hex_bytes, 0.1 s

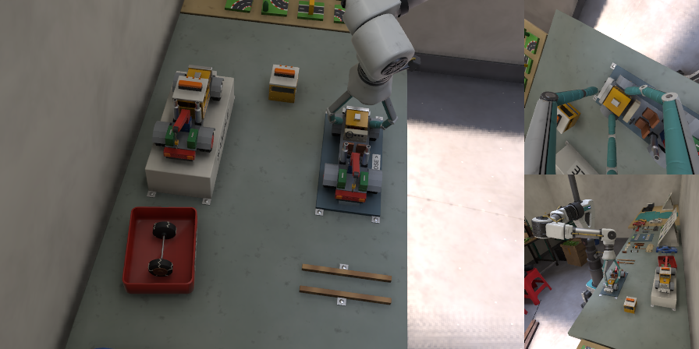R 226 943 898, 4 92 39, -13 39 -91, 62, tips 0 -37 199, 31 18 199, -34 20 200. Camera 1016, 3 79 61, 100 -3 0

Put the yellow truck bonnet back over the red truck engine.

8027FA7D97A180F7FA9D880080080080D80A80E800800800
